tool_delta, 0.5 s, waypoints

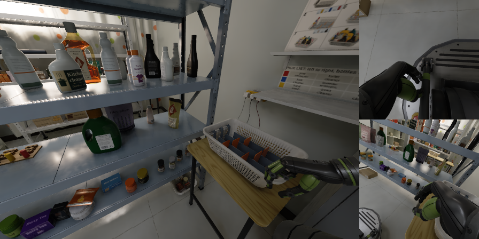R 287 349 215, -41 91 -7, -65 -24 73, 18, tips 15 31 125, 24 63 125, 7 63 125, -10 40 66, -21 39 59. L -180 967 -139, 56 82 -4, 73 -52 -44, 17, tips 15 -30 124, 23 -62 125, 6 -63 125, -10 -41 66, -21 -39 60. Base. Head -29 29. Camera 1286, 0 48 88, 100 0 0

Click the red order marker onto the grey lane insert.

R500499500500500500501t501500500i500501500m500500500r500500500l500500500 L500500500500500500499t500500500i500499500m500500500r500500500l500500500 B507512507
